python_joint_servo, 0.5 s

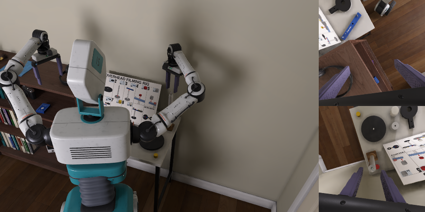R joints 131 56 -112 77 -71 107 -112, 471 -412 1036, 0 0 -100, 75 66 0, 51. L joints 126 35 -105 59 -68 110 -110, 529 301 1088, 0 0 -100, -71 70 0, 128. Torso joints 259. Base. Camera -838 -190 1929, 78 -9 -61, -9 -100 4
right.servo_j([2.285, 0.982, -1.957, 1.349, -1.245, 1.871, -1.958])
right.gripper.move(0.051)
left.servo_j([2.199, 0.605, -1.829, 1.038, -1.181, 1.922, -1.913])
left.gripper.move(0.128)
torso.move(0.259)
base.move(0.000, 0.000, 0.000)

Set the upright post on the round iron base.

right.servo_j([2.206, 1.049, -1.967, 1.460, -1.286, 1.768, -1.921])
left.servo_j([2.200, 0.605, -1.829, 1.040, -1.182, 1.921, -1.912])
